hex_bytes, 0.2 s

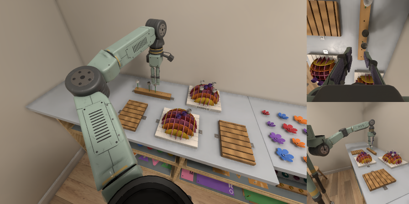R 18 376 569, 3 100 -2, 27 2 96, 33. Base. Camera 514, 0 70 72, 100 0 0

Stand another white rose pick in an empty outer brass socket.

8858A089E7ED7F5858B8B800800800
